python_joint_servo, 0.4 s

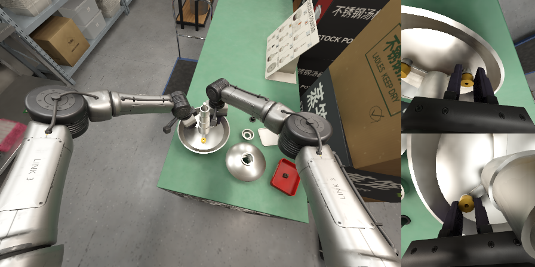R joints 76 8 -99 54 92 -81 -137, 599 -43 88, -19 -1 -98, -7 100 0, 23. L joints 87 21 -117 84 88 -50 8, 573 75 89, 11 -16 -98, 83 56 0, 23. Torso joints 470. Base. Camera 221 4 718, 43 3 -90, 6 -100 0
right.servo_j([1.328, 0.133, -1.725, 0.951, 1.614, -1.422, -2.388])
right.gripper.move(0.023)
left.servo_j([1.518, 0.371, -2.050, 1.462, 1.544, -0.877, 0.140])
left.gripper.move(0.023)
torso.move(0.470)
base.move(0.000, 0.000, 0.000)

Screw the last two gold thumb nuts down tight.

right.servo_j([1.321, 0.160, -1.705, 0.982, 1.611, -1.398, -2.202])
right.gripper.move(0.000)
left.servo_j([1.501, 0.377, -2.022, 1.433, 1.594, -0.895, -0.110])
left.gripper.move(0.000)
